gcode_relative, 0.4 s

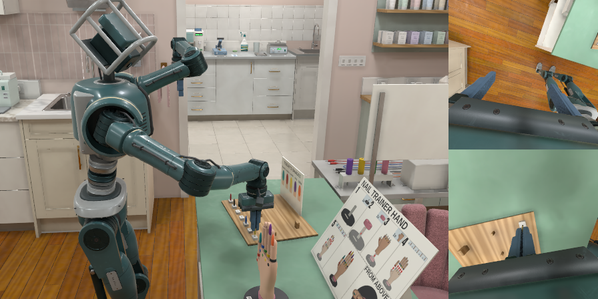R 494 -218 57, 0 0 -100, -99 -12 0, 2. L 294 494 376, 0 0 -100, 0 -100 0, 110. Base. Camera 174 -1506 801, 15 93 -33, 99 -16 1

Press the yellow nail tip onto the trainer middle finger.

T1 G91 G1 X-5.6 Y-41.4 Z56.9 A0.1 B0.1 C-0.3 S0.1
